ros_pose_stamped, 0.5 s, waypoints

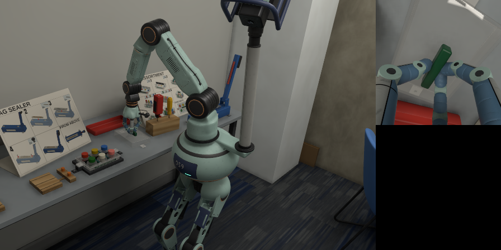R 52 -401 49, 0 0 -100, 99 -13 0, 8, tips 0 -18 146, 8 6 143, -4 6 145. Base. Camera 1166 918 920, -69 -58 -43, -67 74 8
pose: {position: {x: 0.0520, y: -0.4012, z: 0.0494}, orientation: {x: 0.752, y: 0.659, z: 0.000, w: 0.000}}
gripper: {position: 0.0076}
thumb: {thumb_x: 0.0000, thumb_y: -0.0179, thumb_z: 0.1464}
index: {index_x: 0.0081, index_y: 0.0062, index_z: 0.1434}
middle: {middle_x: -0.0037, middle_y: 0.0064, middle_z: 0.1453}
base: {forward: 0.0000, left: 0.0000, turn_left: 0.000}

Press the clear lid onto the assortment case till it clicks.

pose: {position: {x: 0.0648, y: -0.3961, z: 0.0708}, orientation: {x: 0.774, y: 0.633, z: 0.000, w: 0.000}}
gripper: {position: 0.0000}
thumb: {thumb_x: 0.0000, thumb_y: 0.0022, thumb_z: 0.1364}
index: {index_x: -0.0059, index_y: -0.0048, index_z: 0.1333}
middle: {middle_x: 0.0142, middle_y: -0.0105, middle_z: 0.1295}
base: {forward: -0.0002, left: 0.0000, turn_left: 0.000}
